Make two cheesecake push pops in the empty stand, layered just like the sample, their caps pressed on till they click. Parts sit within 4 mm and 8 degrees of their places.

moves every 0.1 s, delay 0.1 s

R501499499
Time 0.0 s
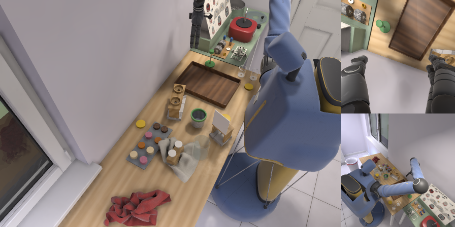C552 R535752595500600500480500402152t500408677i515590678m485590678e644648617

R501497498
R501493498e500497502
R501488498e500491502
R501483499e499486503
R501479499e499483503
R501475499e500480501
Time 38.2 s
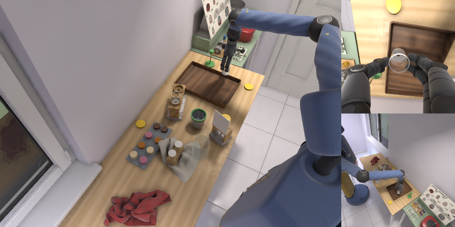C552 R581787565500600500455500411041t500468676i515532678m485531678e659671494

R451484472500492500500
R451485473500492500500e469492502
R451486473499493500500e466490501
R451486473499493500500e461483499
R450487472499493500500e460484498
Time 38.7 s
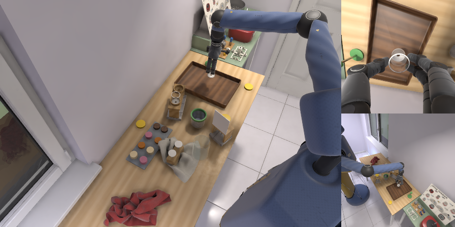C552 R555781552500600500468500405041t500468676i515532678m485531678e643665495

R450486473500493500500e461489498
R451488473500493500500e462495498
R451488473500493501500e462496497
R450488473500493501500
R450488473500493500500
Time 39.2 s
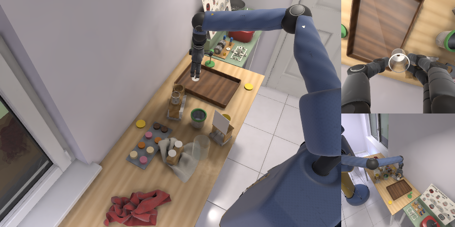C552 R528775539500600500480500402041t500468676i515532678m485531678e624659493

R450488472500492500500
R451489472500492500500
R456490475500493501500e460498492
R462492479500495501500e462490489
R472494484500496501500e469487489
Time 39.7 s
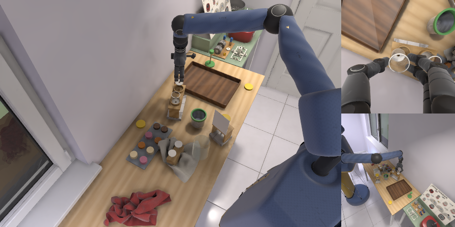C552 R504770527500600500493500400041t500468676i515532678m485531678e603655489

R481495488e477493492
R492499494500499500500
R498502498
R501503499
R500502498
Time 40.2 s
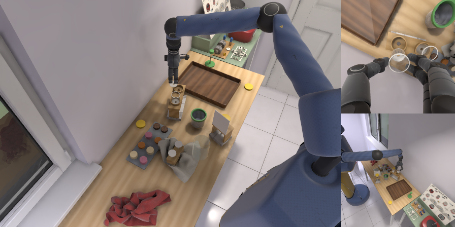C552 R499771525500600500495500400041t500468676i515532678m485531678e598653487

R500501498
hold
R500499498
hold
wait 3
R500499499i500489497
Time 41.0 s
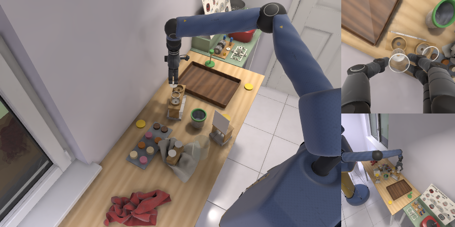C552 R499772525500600500495500400041t500468676i515532678m485531678e598654487

hold
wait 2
R507502499
R515506499499500499500
R519512500498500498500
R517516499498500498500
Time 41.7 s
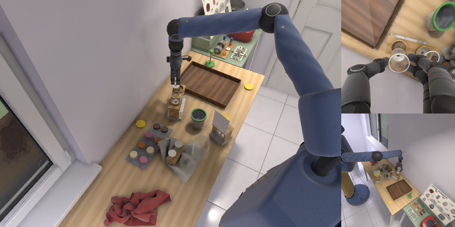C552 R504775525501600498495499400041t500468676i515532678m485531678e601655489

R510517499
R504514499
R500512498
R500511498
R500506499
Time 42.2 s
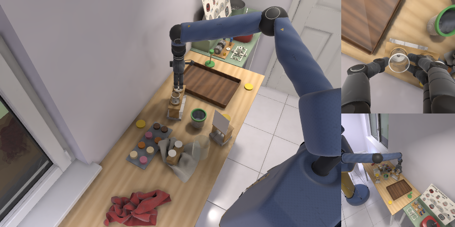C552 R507783525502600497495497400041t500468676i515532678m485531678e602660490

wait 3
R500499499
hold
hold
Rt500510498i500488497
Rt500506499i500493498m500495499
Rt500501500i500499500m500499500
Rt500499500i500501500m500501500
Rt500498500i500502500m500503500
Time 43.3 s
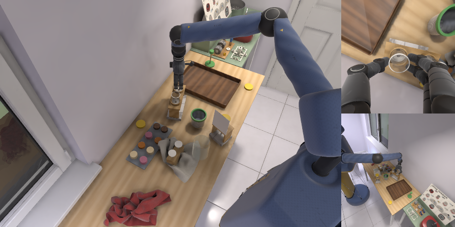C552 R507783525502600497495498400043t500467676i515534678m485532678e602660490

Rt500496500i500503500m500503500
Ri500503500m500503500
hold
Ri500501500
Rt500499500m500501500
Rt500499500
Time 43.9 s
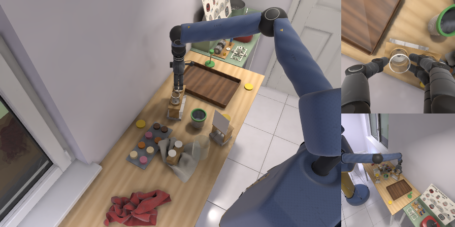C552 R507783525502600497495498400051t500463676i515537678m485536678e602660490

Rt500498500m500501500
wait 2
R500493498
R500488498
R500482499
R501479498
R500481498
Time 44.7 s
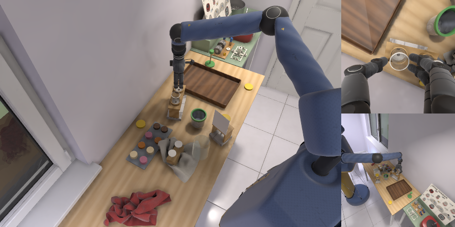C552 R507778525502600498495498400053t500462676i515537678m485537678e603657490

R500486499
R499492499
hold
hold
hold
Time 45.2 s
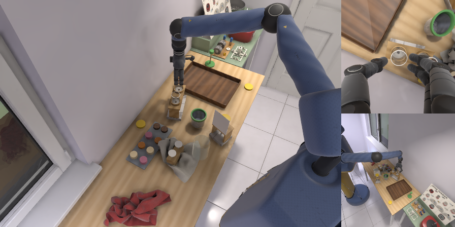C552 R507774525502600498495498400053t500462676i515537678m485537678e603655489

Rm500501500
Rt500492503i500508502m500508502
Rt500475506i500525505m500525505
Rt500457503i500537503m500537503
Rt500459499i500544498m500544498
Rt500470494
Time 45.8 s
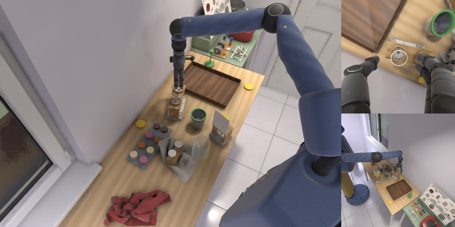C552 R507774525502600497495498400128t500422681i515573682m485573682e603655489

Ri500517496m500518496
Ri500506498m500506498
hold
R500498498t500504500i500497500m500497500
R500494496500499500500t500513500i500488500m500488500
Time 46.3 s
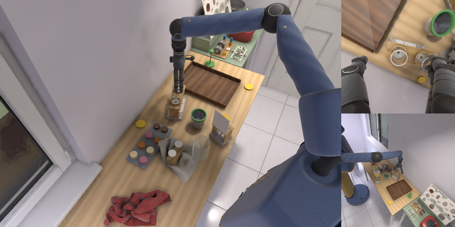C552 R507774525502600497495498400152t500409677i515589679m485589678e603655489

R500489492500497500500
R500487484500496500500t500510500i500490499m500490499
R500489475500495500500t500507500i500491499m500490499
R499492466500493500500t500506500i500490500m500489500e504493499
R499495461500492500500t500505500i500489500m500488500e504494499
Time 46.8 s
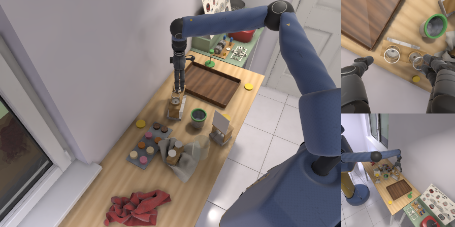C552 R507769516502600498503498400123t500426677i515571678m485571678e606651489

R499498457500492500500t500506500i500488500m500488500e503496499
R500501456500492500500t500507500i500489500m500488500e502499500
R500502457500491500500t500508500i500489500m500488500e501499500
R500503457500491500500t500508500i500488500m500488500e499500500
R499504457499492500500t500508500i500488500m500488497e498502500
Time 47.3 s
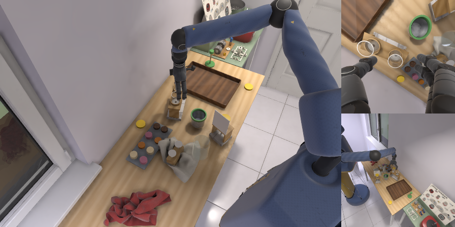C552 R506770494502600500519499402095t500436677i515554678m485553678e607648488

R499504457499492500500t500509500i500488494m500488492e496503500
R499506457500491500500t500509500i500488488m500488486e495503500
R499507457500491501500t500510500i500488483m500489485e492503499
R499508457499492501500t500509498i500496493m500496493
R500508457499492500500t500511491i500497493m500497495
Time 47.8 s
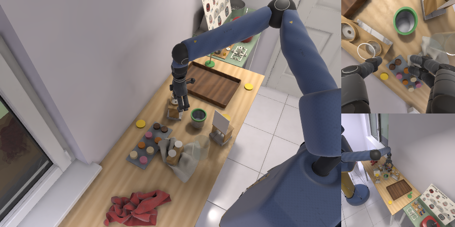C552 R505774472501600500534500406063t500450677i515535663m485534662e604648487

R500509457500491500500t500512486i500498497m500499498
R499510458500491500500t500512485i500500499m500501500
R499511458499491500500t500507497i500498498m500498499
R499512458499492500500t500497503i500499499m500500499e484506497
R500513459500492501500t500499499
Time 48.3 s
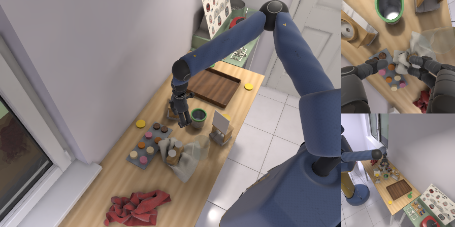C552 R504780451501600500548500412047t500464665i515533660m485533660e596651486

R500514459500491501500t500500497i500499500m500499500
R499515462500491500500t500506495i500496499m500496499
R499517466500492500500t500501498i500499500m500499500
R500517472499494500500t500501497i500501500m500501500
R500516479499495500500
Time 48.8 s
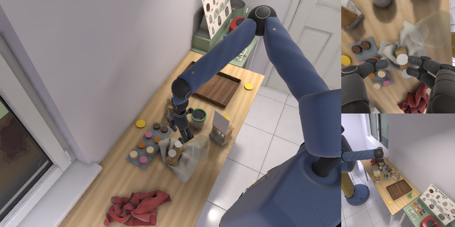C552 R504789432500600500560500420044t500465660i515532660m485532660e586656484

R500513487500496500500e492510500
R500510493e495506500
R500507497500499501500e498505500
R500506498
R500504498
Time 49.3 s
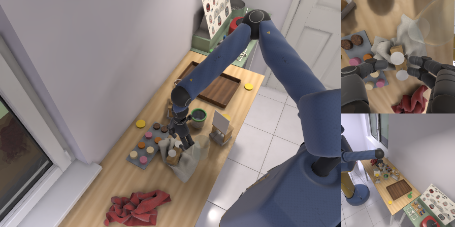C552 R504795429500600500564500423045t500465658i515533660m485533660e583659484

R500502499
hold
hold
hold
R499506500
R498513501500500499500
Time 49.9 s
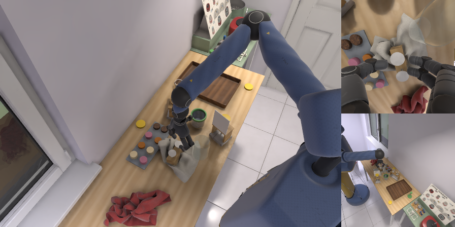C552 R504796429499600500563500423045t500465658i515533660m485533660e583660484

R498516501
R498513500
R500508499
hold
R500500498
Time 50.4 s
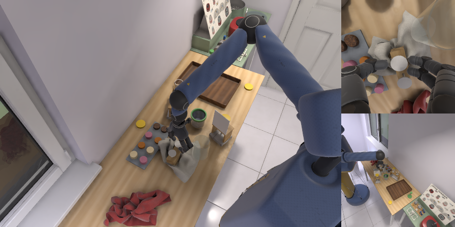C552 R503802430501600500563500423045t500465658i515533660m485533660e581665484

hold
hold
hold
Rt500507500i500492500m500492500
Rt500510500i500489500m500489500
Rt500506500i500494500
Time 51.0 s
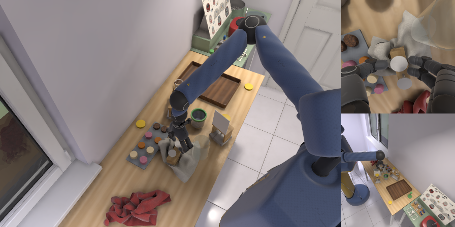C552 R503803430500600500563500423039t500468659i515530660m485530660e581665484

Rt500498500i500499500m500499500
R500499499t500500499i500500499
Rt500503498i500498499m500499499
Rt500505498i500497499m500497499
Ri500497499
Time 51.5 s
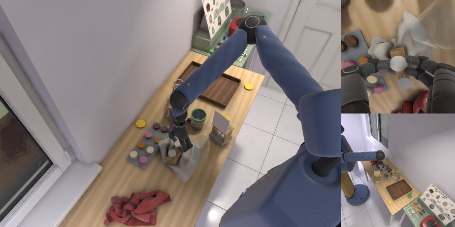C552 R503803430500600500563500423032t500471658i515526660m485526660e581665484

Rt500504499i500496499m500496499
R500499498t500502500i500497499m500498499
R500498498
R500496498
R500492499
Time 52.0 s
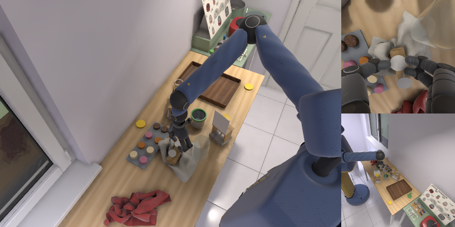C552 R503802430500600500563500423030t500472658i515525659m485524659e581665484

R500487499t500503499i500497500m500497500
R500478498t500504499
R499466498
R503459505500499500500t500505499i500496499m500496499e516472499
R509458516500498500500t500506498
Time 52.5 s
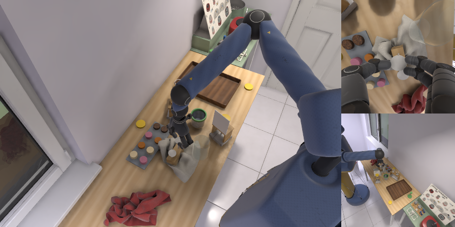C552 R504789431500600500564500423029t500472659i515524660m485524660e585655484

R514462529500497500500i500495498
R514467539500496500500
R510471545500495499500
R504473547500495499500e528483502
R498474548500495499500e521484500
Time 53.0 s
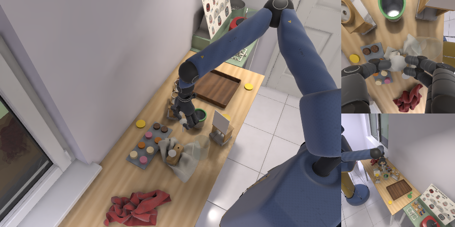C552 R510772452500600500570500428029t500473659i515524660m485524660e604644486

R493474548501495500500e516487499
R490475548501495500500e510489498
R488477548501495500500e503491497
R486477549501495500500e499491496
R486478549501495500500e496493496
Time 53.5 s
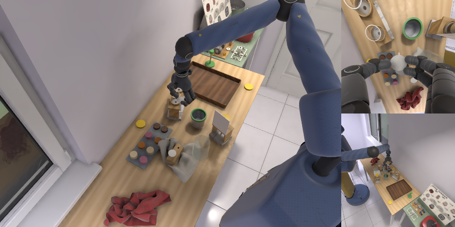C552 R505759478500600499576500435029t500473659i515524660m485524660e609637484

R488480547501495500500e494494496
R491484542501496500500e494496497
R494490533501497500500e494499498
R497497523501498500500
R499501512
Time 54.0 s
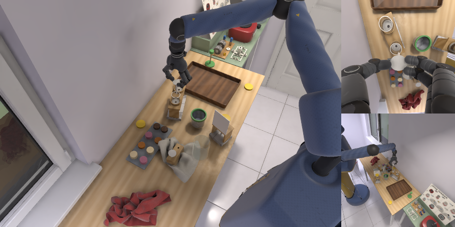C552 R502753499500600499580499440029t500473659i515524660m485524660e606635483

R500503503
R500504499
R500503498501500501500
hold
R500500499
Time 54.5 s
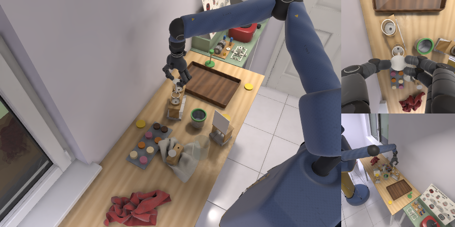C552 R502755500499600500580500441029t500473659i515524660m485524660e606636483

hold
hold
hold
R499506497
R499515497
R498525497501500500500
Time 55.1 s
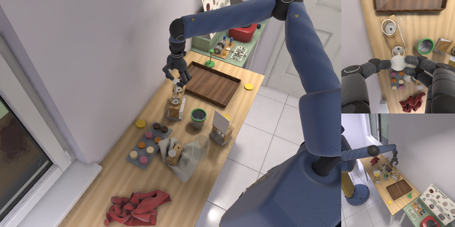C552 R502758500499600500580500441029t500473659i515524660m485524660e606639484

R498532497
R499533497501500500500
R500529498501500500500
R500520498
R500514498
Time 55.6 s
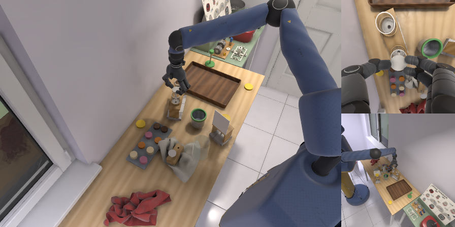C552 R501774500500600501580501441029t500473659i515524660m485524660e603648487

R500510498
R500509498
R499508499
R499508499
hold
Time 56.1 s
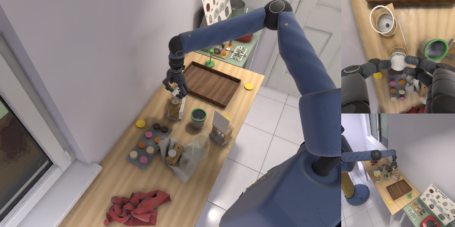C552 R501780500500600501580501441029t500473659i515524660m485524660e602651488

R500500498
hold
hold
Rt500504498i500497499m500497499
Rt500501500i500499500m500499500
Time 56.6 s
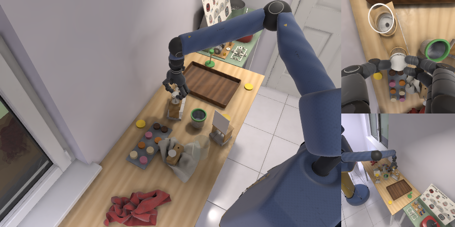C552 R501780500500600501580501441029t500473659i515524660m485524660e602652488

Rt500499500i500501500m500501500
Rt500498500i500502500m500502500
Rt500496500i500504500m500504500
Rt500495500i500505500m500505500
Rt500494500i500508500m500508500
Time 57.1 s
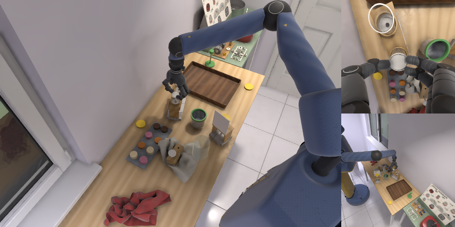C552 R501780500500600501580501441036t500469659i515528660m485527660e602652488

Ri500506500
hold
hold
R500498498
R500491497
R499484493500502500500
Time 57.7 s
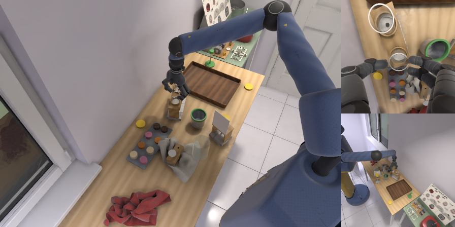C552 R501780500500600501580501441047t500464659i515533660m485534660e602651488

R499485483500508500500
R500491473500514499500
R502496469500517499500
R504499468500518500500
R507502469500518500500
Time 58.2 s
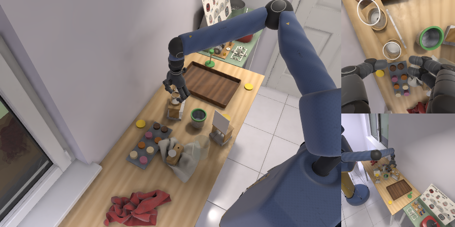C552 R501775489500600502567501425047t500464659i515533660m485534660e604651488

R509502469499518500500e504507503
R509503469499518500500e502506502
R510503470499517499500
R511504470499517499500
R511504471500518500500
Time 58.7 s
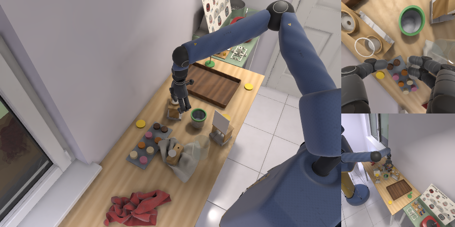C552 R506777474500600501539501408047t500464659i515533660m485534660e606653489

R512505471500518500500
R512506471499518500500
R511505471499518500500e501508502
R510505470499517499500e498504501
R509506469500517499500e493494497
